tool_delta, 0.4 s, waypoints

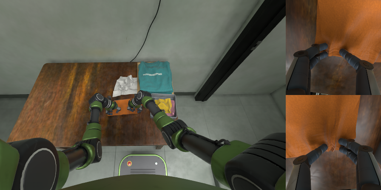R -59 964 409, 2 100 -1, 100 -2 1, 26, tips 0 -23 145, 12 20 146, -12 21 147. L -228 963 394, -1 100 0, 99 1 17, 28, tips 0 23 146, 12 -22 147, -12 -21 147. Base. Head 0 60. Camera 981, 0 87 50, 100 0 0

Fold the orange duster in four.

R499508501500500500533t500480500i500516500m500511500 L499492500500500500526t500515500i500489500m500489500 B500499500 E501500
